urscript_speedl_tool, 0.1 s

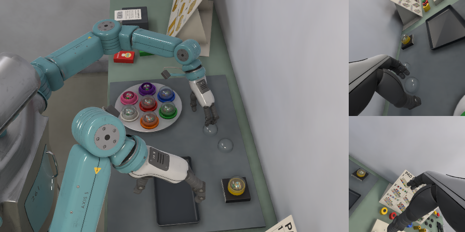R -14 666 393, 0 100 0, 100 0 -7, 96, tips 15 -12 123, 21 106 124, 4 106 125. L 87 973 862, 0 100 1, -59 -1 81, 60, tips 15 -9 124, 22 -84 125, 4 -85 125. Base. Camera 1896, 0 75 66, 100 0 0

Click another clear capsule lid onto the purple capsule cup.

speedl(in_tool([0.000, 0.000, 0.000, 0.00, 0.00, 0.00]), a=5) # right
rq_move(0) # right
set_thumb([0.000, 0.000, 0.000]) # right
set_index([0.000, 0.000, 0.000]) # right
set_middle([0.000, 0.000, 0.000]) # right
speedl(in_tool([-0.042, -0.078, 0.044, -0.01, 0.03, 0.01]), a=5) # left
rq_move(94) # left
set_thumb([0.000, 0.000, 0.000]) # left
set_index([0.000, 0.000, 0.000]) # left
set_middle([0.000, 0.000, 0.000]) # left
set_base([0.000, 0.000, 0.00])
